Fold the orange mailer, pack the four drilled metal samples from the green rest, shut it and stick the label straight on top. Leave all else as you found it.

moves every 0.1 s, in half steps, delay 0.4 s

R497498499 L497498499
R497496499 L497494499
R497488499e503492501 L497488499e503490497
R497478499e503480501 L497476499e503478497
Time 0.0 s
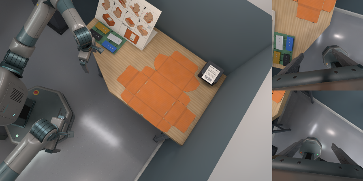C572 R431761269500600500474500403128e374711208 L456774377500600500474500403128e409723446

R497464499e502466499 L497464499e503464497
R497452499e504456500 L497452499e503454497
R497440499e503448501 L497440499e503446497
R497432499e503444503 L497432499e502442495
R497432499e503444503 L497432499e502442495
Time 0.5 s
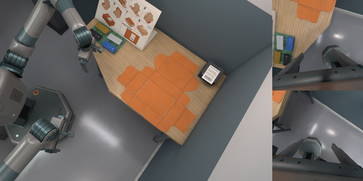C572 R431760269500600500474500403128e373709208 L456773377500600500474500403128e409721446

R497438499e503446501 L497436499e503444497
R497442499e503446501 L497440499e505444496
R497442499e503446501 L497442499e505444496
R497444499e502448499 L497444499e503444497
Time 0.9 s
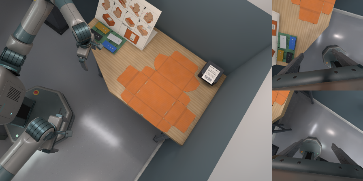C572 R431751269500600500474500403128e373701208 L456764377500600500474500403128e408713446

R497444499e503448501 L497444499e503446497
R497446499e504450499 L497446499e503448497
R497448499e504450499 L497446499e504448499
R497446499e504448499 L497444499e504446499
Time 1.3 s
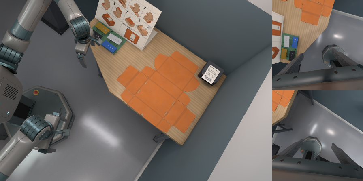C572 R431740269500600500474500403128e373690209 L456753377500600500474500403128e408702446

R497444499e502446499 L497442499e503444497
R497442497e503446501 L497440499e503444497
R495444498e503448501 L497444499e503446497
R495446498e504450500 L497446497e503448497
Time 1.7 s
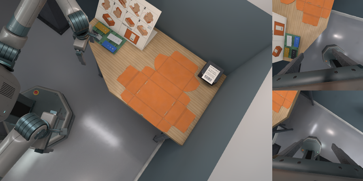C572 R431731269500600500474500403128e373681209 L456745377500600500474500403128e408693446

R497446499e504450500 L497448497e503448497
R497446499e504450500 L497446499e503448497
R497446499e504448500 L497444499e503448497
R497446499e504448500 L497444499e504446499
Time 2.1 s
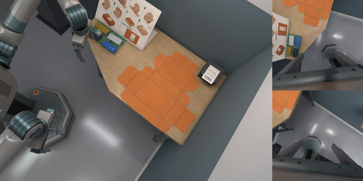C572 R431723269500600500474500403128e373674209 L457737377500600500474500403128e408686446

R497444499e504446500 L497444499e504446499
R497448499e504448499 L497448499e504446499
R497456499e504450499 L497454499e504448500
R497468499e504462499 L497466499e504462499
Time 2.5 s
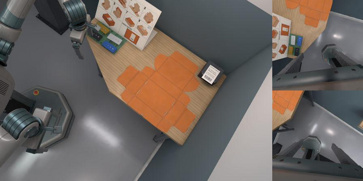C572 R431714269500600500474500403128e373663208 L457727377500600500474500403128e408675446

R497480499e504478499
L497490499
hold
hold
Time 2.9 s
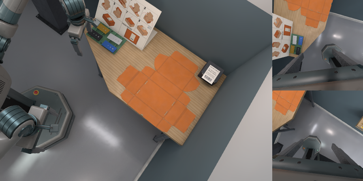C572 R431707269500600500474500403128e373657208 L457720377500600500474500403128e409669446

hold
R495492498 L495492498
R495484498e503490501 L495484498e503488497
R497474497e503478501 L497472497e503476497
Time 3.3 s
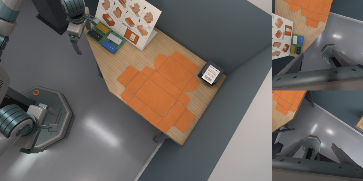C572 R431704269500600500474500403128e374654208 L457718377500600500474500403128e409666446

R497460499e504464500 L497460499e505462496
R497450499e504454500 L497448499e505452496
R496438500e505448502 L497438499e502444495
R496432500e503444503 L497430499e502440495
R497434499e503444503 L497434499e502440495
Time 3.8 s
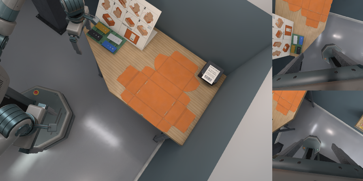C572 R431703269500600500474500403128e373652208 L456716377500600500474500403128e409664446

R497436497e503444503 L495434498e504442494
R497442497e503446501 L495442498e505444496
R497442497e503446501 L497442497e505444496
R497442499e504446500 L497444499e505444496
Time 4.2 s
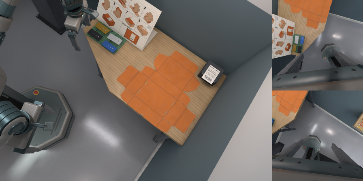C572 R431694269500600500474500403128e373644208 L457707377500600500474500403128e408656446

R497440499e504446500 L497440499e503444497
R496444500e504446500 L497442499e503444497
R496442500e504446500 L496442500e503444497
R496442500e503446501 L496442500e503444497
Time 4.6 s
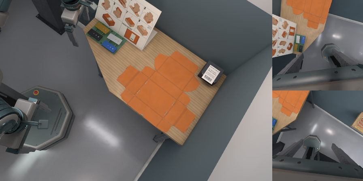C572 R431684269500600500474500403128e373634208 L456697377500600500474500403128e408646446

R497444497e504448500 L496444500e503446497
R497444497e504448500 L497444499e505446496
R497444497e504448500 L497444497e505446496
R497444499e504448500 L497444497e505444496
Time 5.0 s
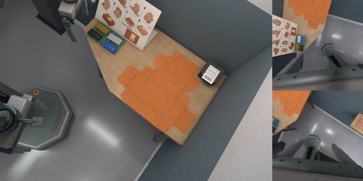C572 R431673269500600500474500403128e373623208 L457687377500600500474500403128e408635446

R497444499e504446500 L497442497e505444496
R497442499e504446500 L497440499e505442496
R496442500e503444501 L497440499e505442496
R496442500e503446501 L496440500e503442497
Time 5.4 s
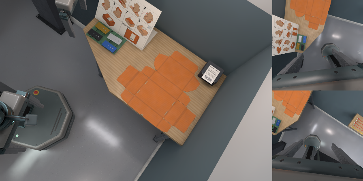C572 R431665269500600500474500403128e373616208 L457679377500600500474500403128e408628446

R495444498e504448500 L496444500e503446497
R497452497e504450499 L495452498e506448498
R497464497e506460498 L497464497e506458498
R497478499e506474498 L497476497e506472498
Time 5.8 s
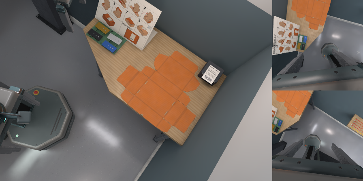C572 R431656269500600500474500403128e373607208 L457670377500600500474500403128e408619446

hold
hold
L497496499
hold
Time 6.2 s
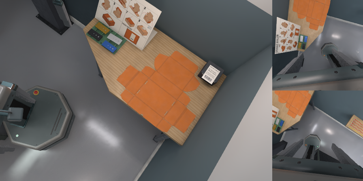C572 R431648269500600500474500403128e373597208 L456661377500600500474500403128e409609446

hold
B501499501
B504496506
R497498497 B511491515
B519484526
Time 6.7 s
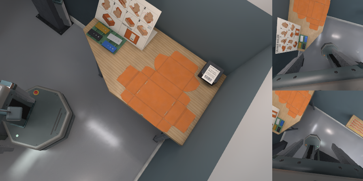C572 R431647269500600500474500403128e374597208 L457661377500600500474500403128e409609446

B528478536
B535472546
B541467554
B546464560
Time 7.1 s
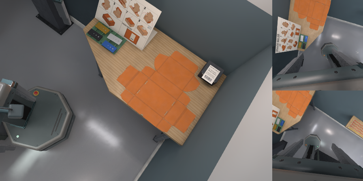C572 R434647270500600500477500403128e382597206 L456660379500600500477500403128e407609445

B550461566
B553459570
B555458573
B556458573
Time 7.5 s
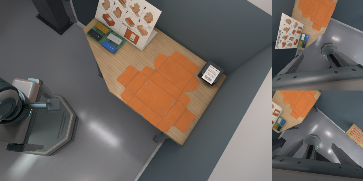C572 R451647270500600500489500401128e404597202 L460661382500600500489500401128e403609442

B555458572
B553459570
B550462566
B546465560
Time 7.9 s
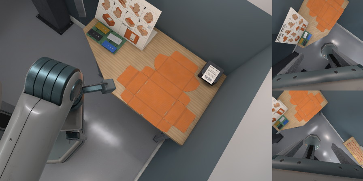C572 R477647278500600500509500400128e445597201 L464660388500600500509500400128e396609437

B540469553
B533473545
B526479535
B518485525
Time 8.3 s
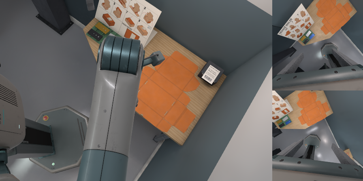C572 R506648292499600500532500405128e494597211 L467660397500600500532500405128e388609428

B511491515
hold
hold
hold
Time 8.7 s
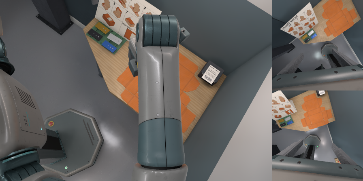C572 R519647303500600500543500410128e515597220 L468660402500600500543500410128e386609423

hold
hold
hold
hold
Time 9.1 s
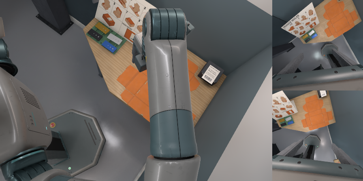C572 R520647304500600500545500411128e517597221 L467660403500600500545500410128e386609423

hold
hold
R490536534509514512462 L529534475486476491462
R486576572519528525500 L565570457472450483500
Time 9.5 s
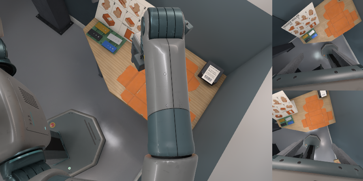C572 R520647305500600499545500411128e517597221 L467661403500600500545500410128e386609423

R485614607526540537500e556572538 L592600446458430480500e526546526
R487628624528546543500e559582541 L604608448452422483500
R484634627527550545500e558590542 L600604449449420486500
R476632624526554548500e558600542 L594596449448418489500e522568532
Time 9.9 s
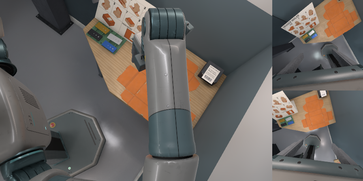C572 R519648305499600501543501410126e517597221 L468661402501600499547498411126e386609423

R472630619523558551500e557608540 L586588452449418490500e520578535
R472630617521560552500e552612539 L582582456448420493500
R475634616520564555500e549620536 L580578464447420496500
R479638614518566555500e545628536 L582574467445420498500
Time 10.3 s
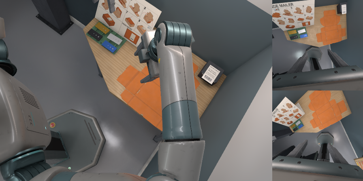C572 R518668324480596517518521404090e526609228 L484678394515596478576475440090e390617427

R481642609517570558500e540634529 L580572474444420501500e521562520
R483642602516572561500e535636527 L577568478442422502500e521568520
R481646592516574561500 L576566485442422502500
R481646581518576560500 L573564488441422504500
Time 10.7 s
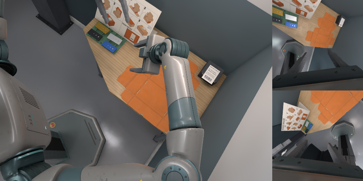C572 R514689344462585537480531407090e535626234 L498693387532587462592461489090e393628432

R478646563522576560500 L571564493441424504500
R473636541528574558500 L567562495439426505500
R462598507538566552500 L564560498441430504500
R448556478548556543500 L561558501443434503500
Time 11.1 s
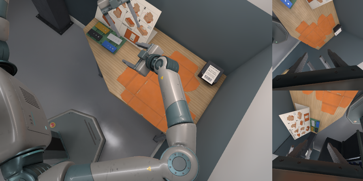C572 R511713362456567560437524426090e540646239 L511704384549574454586468540090e396637435

R440504447554548539500 L556556501448438504500
R439458423558540537500 L553556503449440503500
R449426404559536539500e434702352 L553554503449440501500e568530488
R470416387556538549500 L553560503444438501500
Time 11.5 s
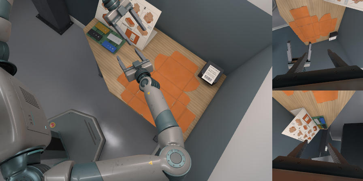C572 R507735371467544583408506460090e543671238 L522715384566561456561491579090e402642435

R493428380550542560500 L556566501438434501500e562588494
R522460383544544571500 L558572498435434498500e559614496
R546498395539544575500 L558576494432434497500e559632491
R566542411539540575500e414590431 L557576486431434495500e558640483
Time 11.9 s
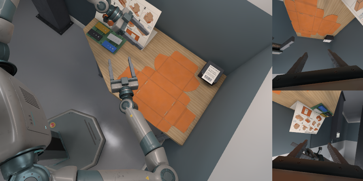C572 R496731360486507599401491486090e534708213 L533725384580549465527522594090e414646433

R573580423537538571500e376616438 L556576478429436494500e561644474
R568608423541534570500e375606451 L555576469428436492500
R556632415538532569500e369604453 L552576462427438490500
R534650409534526568500e390578462 L547574455426438489500
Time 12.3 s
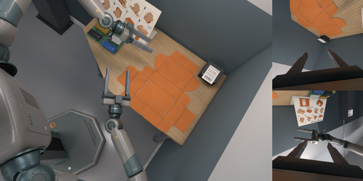C572 R500726342512484598411456504090e517730194 L543737383590539480494556583090e423664432

R508656413525518563500e415554470 L542572449426438489500
R490664420516512556500e430540476 L539572446426438489500
R483668425509508548500e440530479 L538570444426438489500
R489668425503508540500e450524483 L533570444426438489500
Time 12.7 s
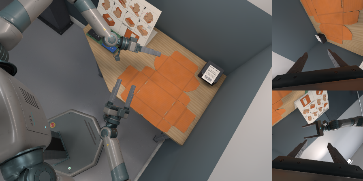C572 R511744329538474589436424506090e499745187 L552750379595532498473584548090e433687425

R498666425500508532500e460520490 L528568446429436490500
R514664428499508529500e468520502 L523566450430436492500
R522664431500508526500e473522513 L520564453430436492500
R518668432502508527500e470528523 L516564459431434493500
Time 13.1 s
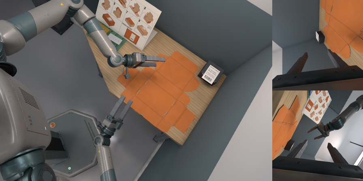C572 R510767318550479584460408501090e490750184 L558760372594530516469595505090e440704416

R507668432504508531500e465534531 L514564464431434495500
R492668428503508535500 L510560470432432497500
R485652426501508534500 L507558475433432499500
R485606446499506524500 L504554479435432498500
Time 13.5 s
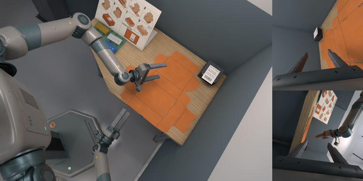C572 R512794306557487581476403501090e484753183 L563772363586537535480588458090e447722398

R490556470499504513500 L505550481435432498500
L505546485436430497500
L506542487437428499500e541496415
L503538486437428499500
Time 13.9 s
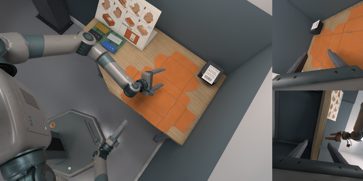C572 R512822294561496579494400499090e478759188 L565782358571552548504565424090e453733380

L504530483439428499500
L500526478439428499500
L499520477444432499500e542466449
L499512481461452500500
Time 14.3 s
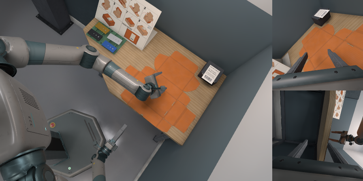C572 R511829290563499578500400499090e476760189 L566790356552570550538534414090e458736365

hold
hold
L496498500497498499500
hold
